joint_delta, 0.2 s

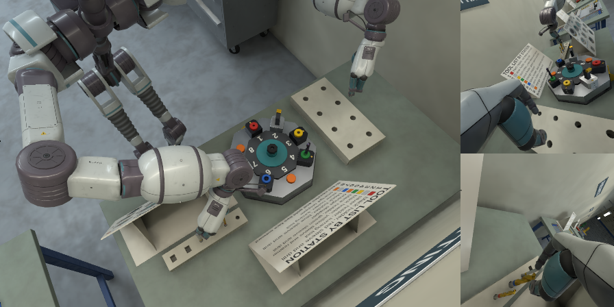R joints 128 24 -119 90 83 -105 131, 740 -175 151, -24 -12 -96, 28 -96 5, 14, tips 21 34 153, 23 82 155, 9 55 92. L joints 93 64 -55 74 106 -78 -54, 773 507 233, 1 -1 -100, -50 86 -1, 24, tips 22 -27 153, 22 -89 155, 8 -54 92. Torso joints 453. Base. Camera 1031 -276 1164, -37 28 -89, 71 70 -7

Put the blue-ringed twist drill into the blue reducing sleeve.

R484498495496490511508500t500500500m500500500 L500501500500500500500500t500500500i500500500m500500500 B500500500
